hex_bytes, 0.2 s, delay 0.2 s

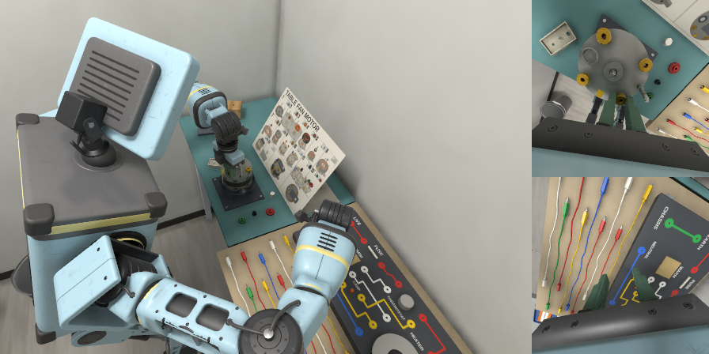R 167 781 388, 0 100 -1, 48 1 87, 42. L -104 802 729, 0 100 -1, 66 0 -75, 17. Base. Camera 1794, 2 75 66, 100 -3 0

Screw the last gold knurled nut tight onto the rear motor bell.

8008008008008008009EE80080180081B80997AFFF800800800
